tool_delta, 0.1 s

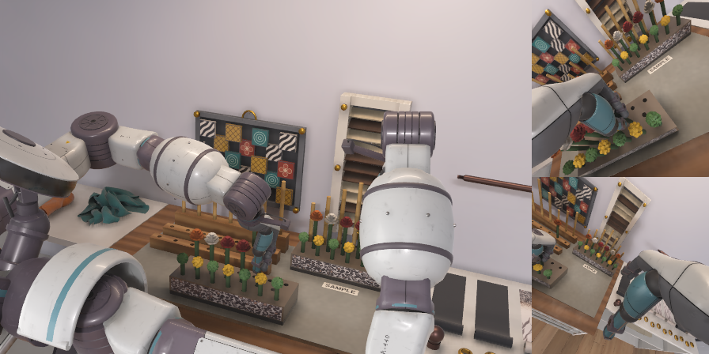R 274 490 995, 0 100 0, 36 0 93, 119, tips 21 -14 152, 30 130 154, 6 130 155. L 21 726 1200, -11 99 -2, -36 -6 -93, 0, tips 21 -46 153, 34 -64 155, 8 -69 154. Base. Camera 860, 2 38 93, 100 -5 0

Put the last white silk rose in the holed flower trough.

R500500500 L500500500500500500512t500507500i500491500m500492500 B500500500
